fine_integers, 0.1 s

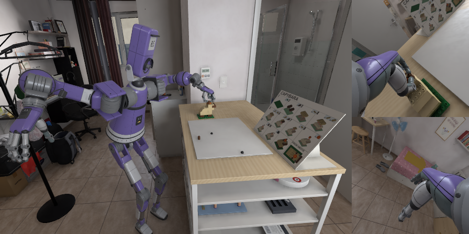R 209 -572 266, 0 0 -100, 54 -84 1, 96, tips 15 -12 123, 21 106 124, 4 106 125, -13 107 122. L 300 512 127, 4 2 -100, -92 -39 -5, 4, tips 18 -33 107, 18 -58 108, 6 -45 63, -10 -43 56. Base. Camera 894 -683 553, -57 73 -38, 80 60 -6
20915,-57237,26554,30084,8874,9,9600,1498,-1206,12306,2110,10566,12424,396,10633,12532,-1253,10670,12162,29961,51199,12722,-25825,17164,-342,364,1827,-3282,10651,1819,-5837,10841,642,-4455,6314,-998,-4297,5595,0,0,0

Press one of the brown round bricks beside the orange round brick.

20914,-57235,26555,30083,8874,10,9600,1492,-1200,12307,2112,10562,12425,393,10631,12533,-1256,10665,12164,29864,51424,12138,-25826,17161,-344,0,1874,-4092,10247,2018,-4840,10244,642,-4458,6305,-997,-4305,5597,-4,10,0
